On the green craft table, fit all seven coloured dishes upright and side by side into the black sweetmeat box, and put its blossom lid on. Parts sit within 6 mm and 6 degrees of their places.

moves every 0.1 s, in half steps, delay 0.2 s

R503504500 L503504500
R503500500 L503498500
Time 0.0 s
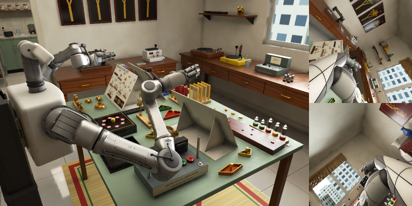C524 R535580522543497590586472458104t509490633i525612635m507613635r489613631e507648425 L433577606597492524522477405104t509510633i525388635m507387635r489387631e325598614

R503488500e500482497 L504486502e493476498
R504472502e500466497 L504472502e493460498
R503458500e502454499 L503458500e493450498
R503454500e504452502 L503452500e496448498
R503456500e503454500 L503456500e494450499
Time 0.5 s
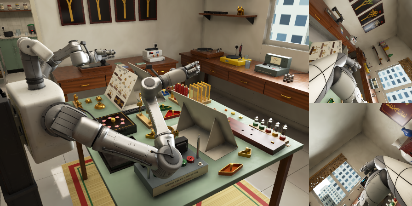C524 R535575522543496590586472458104t509490633i525612635m507613635r489613631e508644425 L433572606597492524522477405104t509510633i525388635m507387635r489387631e325594614

R504460502e502454499 L503460500e493452498
R504462502e500456497 L503462500e493452498
R503462500e500456497 L504460502e493450498
R503462500e500458497 L504462502e493452498
R503464500e500458497 L503462500e493452498
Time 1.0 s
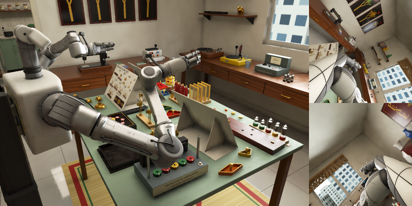C524 R535563522543496590586472458104t509490633i525612635m507613635r489613631e508632425 L433560606597492524522477405104t509510633i525388635m507387635r489387631e325583614

R504466502e500460497 L503464500e492454499
R504472502e498462494 L503470500e490456497
R503482500e497472492 L504482502e490464497
R503496500e497486492
hold
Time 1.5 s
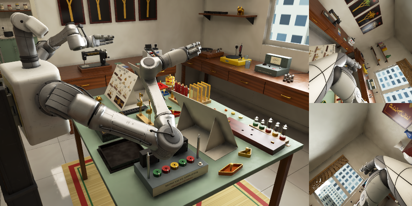C524 R535553522543496590586472458104t509490633i525612635m507613635r489613631e508622425 L433550606597492524522478405104t509510633i525388635m507387635r489387631e325572614

hold
hold
L503502500
R514494499498498501500t500503501i500497501m500497500r500497500
R536476495496496501500t501506501i500494501m500493500r500493500
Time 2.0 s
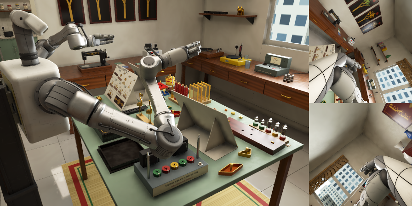C524 R535553522543497590586472458104t509490633i525612635m507613635r489613631e507620425 L433550606597492524522477405104t509510633i525388635m507387635r489387631e325570614

R564464492491494502500t501509500i500491500m500490500r500491500
R589462489485490503500t502510500i500490500m500489500r500490500e523432451
R604466486481486504500t502509500i500491499m500489500r500489500e522420436
R611470482479484505500t502510500i500491500m500489500r500489500e517416435
R612476480476484505500t502510500i500490500m500489500r500489500e511418437
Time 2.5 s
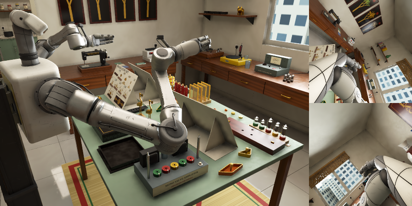C524 R549545520537505593589470466084t510501634i525601636m506601635r489602631e511611419 L433550606597492524522477405104t509510633i525388635m507387635r489387631e325570614

R611484478475484503500t502510500i500489500m500489500r500489500e507414442
R608500475476484501500t502510500i500489500m500489500r500489500e502418446
R603518468476482501500t502510500i500489500m500489500r500489500
R592542460473482500500t502510500i500489500m500489500r500489500
R574566455473482500500t501509500i500489500m500493500r500493500
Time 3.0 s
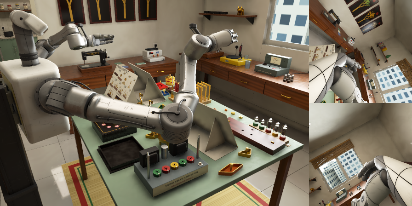C524 R577542515521526594594468488052t513516634i525585636m506584635r489584631e514591406 L433549606597492524522477405104t509510633i525388635m507387635r489387631e325570614

R554582452473482497500t501509500i500494500m500495500r500495500
R538590454472482496500t499500500i500498500m500499500r500496500
R526596454472482496500t501511498i499492498m500494499
R520596453471482494500t500500501i500498500m500498500
R514596452472480493500t500501500i500499500m500499500
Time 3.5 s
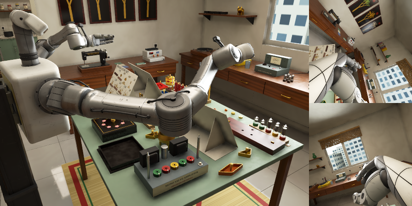C524 R591562503506548588593465512032t515526634i525574636m506574635r489574631e511576394 L433549605597492524522478405104t509510633i525388635m507387635r489387631e325570614

R510594450471480491500t500509498i500496499m500497499
R503594450471480491500t500501500i500502500m500501500
R499592448472480489500t500499500
R495592449473478487500t499495501m500502501
R492592449473478487500
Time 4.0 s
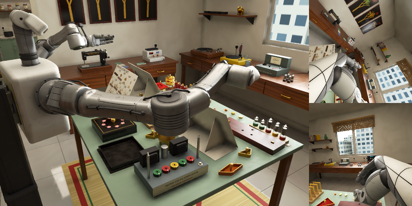C524 R593587489496567574586464537021t516533633i524569635m506571635r489573631e508571387 L434549605597492524522478405104t509510633i525388635m507387635r489387631e325570614

R491594454475480486500
R491598464477480485500e487516475
R493604473478480484500
R496604478478480484500
R497608485478480484500
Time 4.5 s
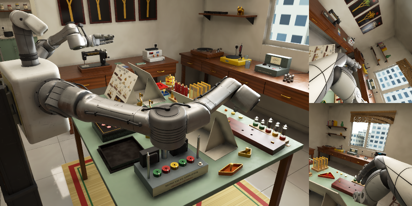C524 R590613476494582556572464560027t515529634i524572635m506572636r489573631e506579383 L433549605597492524522478405104t509510633i525388635m507387635r489387631e325570614

R498608487480482483500
R496610491481482481500
R498610494484482482500e491542502
R499610496486484481500e494542505
R500610497486484481500
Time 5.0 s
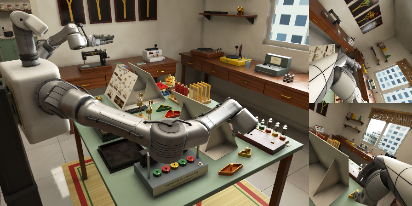C524 R589642471500592540554466577027t515529634i524572635m506572636r489573631e506592385 L434549605597492524522478405104t509510633i525388635m507387635r489387631e325571614

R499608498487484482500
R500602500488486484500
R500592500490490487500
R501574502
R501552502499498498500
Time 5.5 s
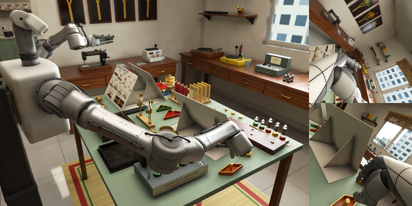C524 R588669469510595531537468587027t515529634i524572635m506572636r489573631e505607391 L434549605597492524522478405104t509510633i525388635m507387635r489387631e325570614

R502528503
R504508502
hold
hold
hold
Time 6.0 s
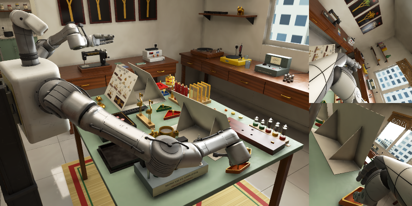C524 R588678469511595530534468588027t515529634i524572635m506572636r489573631e504614396 L434549605597492524522478405104t509510633i525388635m507387635r489387631e325570614

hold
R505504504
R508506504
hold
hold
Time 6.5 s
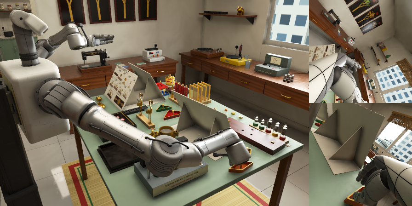C524 R589678469511595530535468588027t515529634i524572635m506572636r489573631e504614396 L434549605597492524522478405104t509510633i525388635m507387635r489387631e325570614

hold
R503498500499502498500e498484477
R504476502499508498500e499464461
R508452504500516500500
R518448507500528500500
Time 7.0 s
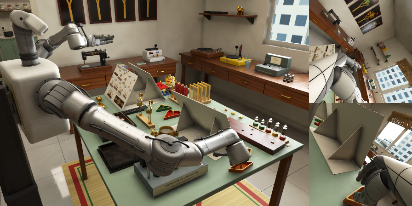C524 R589677469512595529535468588027t515529634i524572635m506572636r489573631e504613396 L434549605597492524522478405104t509510633i525388635m507387635r489387631e325570614

R529460509500536500500
R538482514500538500500
R541500519502536499500
R539520523502534499500
R537540517500536497500
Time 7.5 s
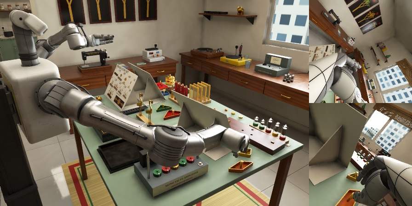C524 R596667471519595524559469575027t515529634i524572635m506572636r489573631e507600391 L433549605597492524522478405104t509510633i525388635m507387635r489387631e325570614

R529556506500528497500
R517560500500516497500
R507542500
R504520502
hold
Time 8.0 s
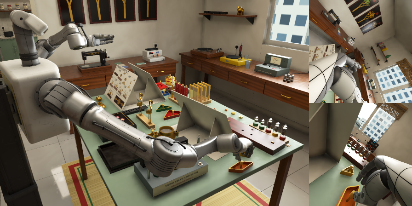C524 R602677474525595521574468560027t515529634i524572635m506572636r489573631e504617399 L434549605597492524522478405104t509510633i525388635m507387635r489387631e325570614

R503506500
hold
hold
hold
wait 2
R506520501
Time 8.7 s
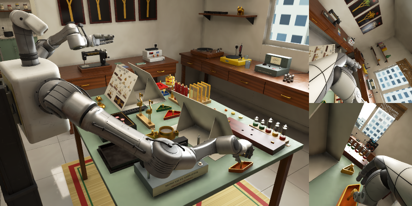C524 R602678474526594520573467559027t515529634i524572635m506572636r489573631e503619400 L434549605597492524522478405104t509510633i525388635m507387635r489387631e325570614

R507534500
R507536500
R506528501
R504518502
hold
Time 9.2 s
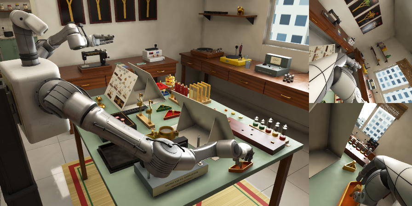C524 R603684473526595520574467559027t515529634i524572635m506572636r489573631e503621402 L434549605597492524522478405104t509510633i525388635m507387635r489387631e325570614

hold
Rt500501500i500499500m500498500r500498500
Rt501505500i500496500m500495500r500495500
Rm500495500r500495500
Ri500496500m500494500r500495500
Rt500503500i500496500m500494499r500495500
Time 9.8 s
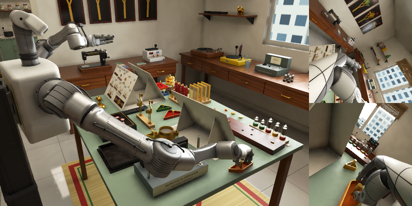C524 R603685473526594520573467559022t515532634i524570635m506569636r489570631e503622403 L434549605597492524522478405104t509510633i525388635m507387635r489387631e325570614

Rt500503500i500496500m500494499r500495500
Ri500496500m500495500r500495500
Rt500501500i500495500m500496500r500495500
Rt500498500i500495500m500501500r500495500
Ri500497500r500495500
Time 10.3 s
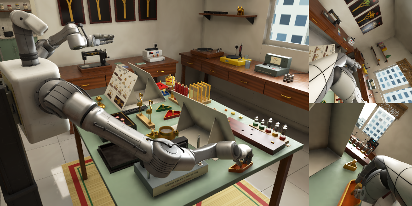C524 R603685473526594520573467559012t516536634i524565635m506562635r489563631e503622403 L434549605597492524522478405104t509510633i525388635m507387635r489387631e325570614

Rt500505499i500499499m500499499r500497500
Rt501511497i500498498m500496499
R503502500t501506499i500499499m500497500
R503492500t500504499i499497499m500497500
R503476500t500504499i499496499m500497499
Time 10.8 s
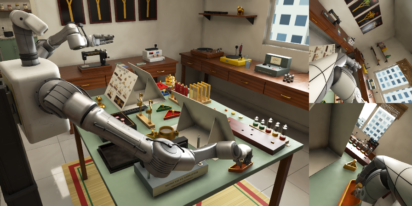C524 R603685473526594520573467559008t516537634i525563635m506561635r489557632e503622403 L434549605597492524522478405104t509510633i525388635m507387635r489387631e325570614

R501448502500496500500t500506499i499495499
R498422501500490500500t500506499
R492404499502482499500t500508498m500497499
R482398499502476499500t500508498
R467400492503474500500t500509497i499495498
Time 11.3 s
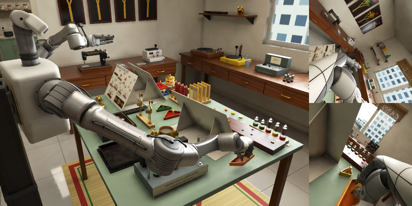C524 R602671473525594521570467563008t516537634i525562635m506560635r489557632e505615398 L434549605597492524522478405104t509510633i525388635m507387635r489387631e325570614

R452408488503472500500t500510497
R435418486503470500500t500510497i499494498m500496498
R421428484503470500500t500510497
R414434484503468500500t500510497
R412438485503468500500t500510497
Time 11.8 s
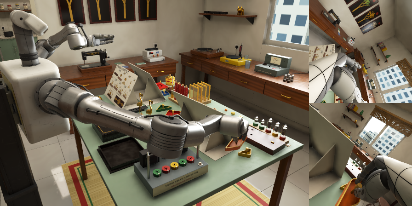C524 R590646470521593529552464577007t516537634i525562635m507560635r489557632e506587383 L434549605597492524522478405104t509510633i525388635m507387635r489387631e325570614

R408440493504468502500t500510497
R407442502504470502500t500510497
R410446512503472500500t500510497
R414450519501476502500t500510497
R427460522502484503500t500510497
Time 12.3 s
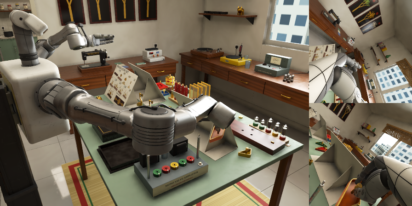C524 R565629467514592537530461587007t516537634i525562635m507560635r489557632e497573369 L434549605597492524522478405104t509510633i525388635m507387635r489387631e325570614

R443470520t500510497
R468484514501496502500t500510497i499495498
R489496508t499510497
Rt499508497i499496498
Rt499506498i500497499m500497499
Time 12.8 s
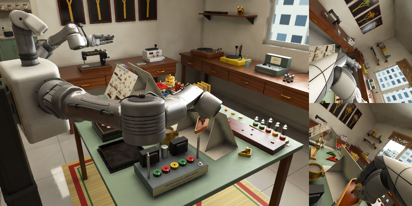C524 R550620471510592539521460589007t516537634i525562635m507560635r489557632e491563364 L433549605597492524522478405104t509510633i525388635m507387635r489387631e325570614

Rt499506498
Rt499506498
R501500504t499506498
R500500507t499507498
Rt499507498
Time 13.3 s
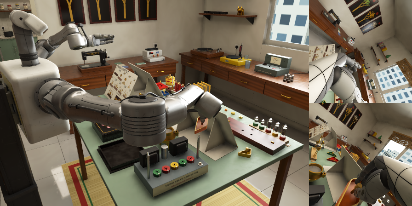C524 R550620471509592539521460589008t516537634i525562635m507560635r489557632e491564364 L434549605597492524522478405104t509510633i525388635m507387635r489387631e325570614

Rt499507498
Rt499507498
Rt499507498
Rt499507498 B498503504
Rt499507498m499497498 B493512517
Rt499507498 B485524534
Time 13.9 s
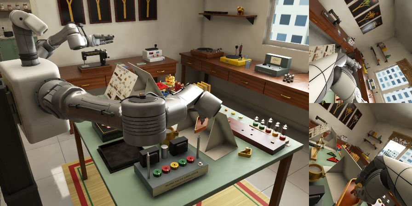C524 R550620471509592539521460589008t516537634i525562635m507560635r489557632e491564364 L434549605597492524522478405104t509510633i525388635m507387635r489387631e325570614

Rt499507498 B477535549
Rt499507498 B472543559
Rt499507498 B469547566
Rt499507498 B469546566
Rt499506498 B472541561
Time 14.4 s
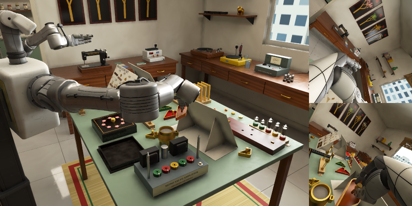C524 R526620508503592540506460592007t516537634i525562635m506559635r489557631e487563386 L390551622592492540537477410104t509510633i525388635m507387635r489387631e289570612

Rt499506498 B477533549
Rt498506498 B484524535
Rt498506499 B493512517
Rt498506499i499497499
Rt498507498r500499500
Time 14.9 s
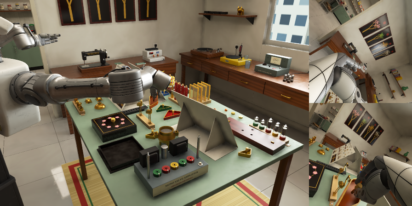C524 R496620538496592540490460591007t516537634i525562635m506559635r489557632e476563417 L342550626584492554552478417104t509510633i525388635m507387635r489387631e239570600

Rt498507498
Rt498507498
Rt498507498
Rt498507498
Rt498507498
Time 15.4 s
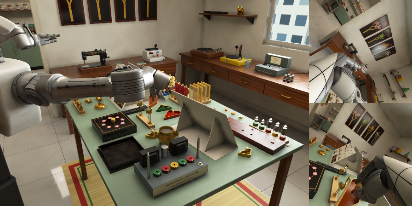C524 R495620540496592540490460591007t516537634i525562635m506559635r489556631e476562418 L340550627583492555553477418104t509510633i525388635m507387635r489387631e235569598

Rt498507498
Rt498507498
Rt498507498
R494508495t497506498
R479528488500496500500t497505499
